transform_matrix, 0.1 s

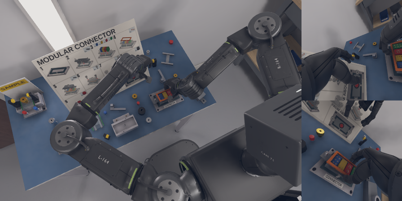R 405 -17 906, -12 7 -99, 99 -3 -13, 42, tips 13 13 104, 20 67 106, 6 67 105, -9 35 47, -18 35 43. L 523 58 976, 0 0 -100, -59 80 0, 53, tips 12 -6 105, 20 -72 106, 5 -72 106, -8 -34 55, -17 -33 50. Base. Camera 151 245 1711, 30 -19 -94, -44 -90 4
right matrix: 0.042 0.991 -0.124 0.405 0.997 -0.033 0.074 -0.017 0.069 -0.127 -0.990 0.906; gripper: 0.042; thumb: 0.013 0.013 0.104; index: 0.020 0.067 0.106; middle: 0.006 0.067 0.105; ring: -0.009 0.035 0.047; little: -0.018 0.035 0.043
left matrix: -0.804 -0.595 0.003 0.523 -0.595 0.804 -0.003 0.058 0.000 -0.004 -1.000 0.976; gripper: 0.053; thumb: 0.012 -0.006 0.105; index: 0.020 -0.072 0.106; middle: 0.005 -0.072 0.106; ring: -0.008 -0.034 0.055; little: -0.017 -0.033 0.050
base: 0.000 0.000 0.000

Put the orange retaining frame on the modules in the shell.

right matrix: 0.025 0.992 -0.123 0.403 0.999 -0.021 0.031 -0.017 0.028 -0.124 -0.992 0.905; gripper: 0.027; thumb: 0.014 0.024 0.102; index: 0.020 0.060 0.105; middle: 0.005 0.061 0.104; ring: -0.009 0.036 0.047; little: -0.018 0.035 0.042
left matrix: -0.804 -0.595 0.003 0.523 -0.595 0.804 -0.003 0.058 -0.001 -0.004 -1.000 0.976; little: -0.017 -0.033 0.049
